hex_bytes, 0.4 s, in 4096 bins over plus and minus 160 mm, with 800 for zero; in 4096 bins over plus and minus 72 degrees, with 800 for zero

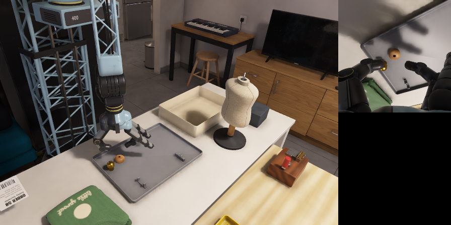R -169 649 713, 1 100 -1, 96 0 28, 48, tips 0 -37 158, 30 124 157, 0 34 160, -30 122 159. Camera 717, 2 55 83, 100 -4 0

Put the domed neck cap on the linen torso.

7DF8049C7800800800AF0800800800800800800800800800800800800
